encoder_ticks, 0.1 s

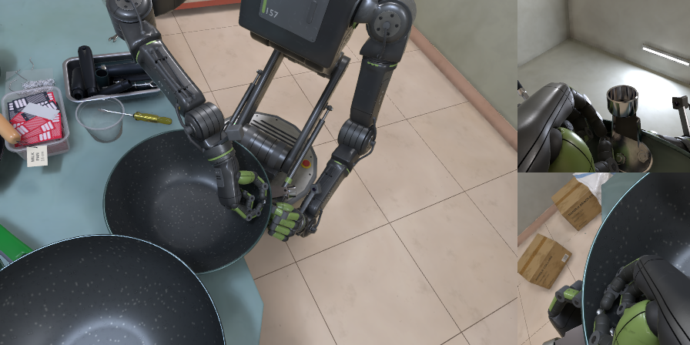R joints 79 12 -97 81 80 -28 90, 487 178 82, -37 78 -50, 91 18 -38, 0, tips 18 35 106, 19 56 108, 7 44 67, -10 41 60, -22 40 54. L joints 11 14 -14 61 2 75 89, 491 178 85, 34 -81 47, -45 -58 -68, 1, tips 18 -35 106, 19 -56 108, 7 -45 77, -9 -40 69, -21 -39 62. Torso joints 276. Camera 849 244 750, -53 -15 -83, -48 86 16
2942,2187,942,2975,2963,1728,3068,0,18,35,106,19,56,108,7,44,67,-10,41,60,-22,40,54,2179,2211,1889,2740,2076,2898,3058,1,18,-35,106,19,-56,108,7,-45,77,-9,-40,69,-21,-39,62,276

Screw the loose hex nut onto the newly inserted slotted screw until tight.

2942,2186,942,2975,2962,1728,3070,0,18,37,105,19,53,106,7,44,67,-10,41,60,-21,40,55,2179,2211,1889,2740,2075,2898,3057,0,17,-39,104,19,-52,106,7,-45,77,-9,-40,69,-21,-39,62,276
